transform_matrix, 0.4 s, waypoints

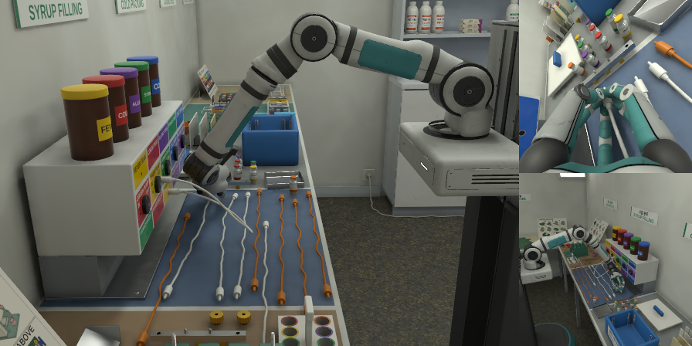R 654 -232 850, -4 -87 -49, 11 48 -87, 9, tips 0 -9 145, 11 -4 146, 9 11 145, -8 11 146, -10 -3 146. Base. Camera 496 1192 1375, 2 -94 -33, -100 -2 -2
matrix: -0.993 0.107 -0.045 0.654 0.091 0.483 -0.871 -0.232 -0.072 -0.869 -0.490 0.850; gripper: 0.009; thumb: 0.000 -0.009 0.145; index: 0.011 -0.004 0.146; middle: 0.009 0.011 0.145; ring: -0.008 0.011 0.146; little: -0.010 -0.003 0.146
base: 0.000 0.000 0.000

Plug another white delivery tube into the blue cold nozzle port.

matrix: -0.993 0.107 -0.045 0.647 0.092 0.483 -0.871 -0.232 -0.072 -0.869 -0.490 0.865; gripper: 0.018; thumb: 0.000 0.013 0.128; index: -0.022 0.007 0.117; middle: -0.011 -0.015 0.119; ring: 0.012 -0.017 0.118; little: 0.022 0.007 0.117
